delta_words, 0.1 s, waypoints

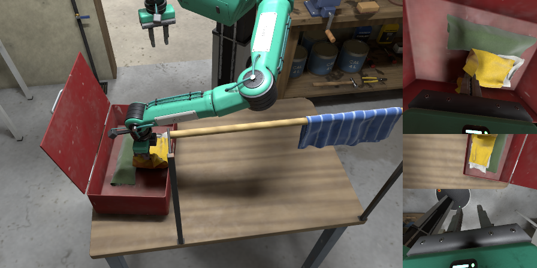R -146 726 1021, -1 100 0, -95 -1 -31, 35. L -196 998 736, 0 100 5, 3 -5 100, 2. Base. Camera 1091, 0 77 64, 100 0 0

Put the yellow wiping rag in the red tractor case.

R down 1 L away 6 tipaway 0 open 1 B500500499
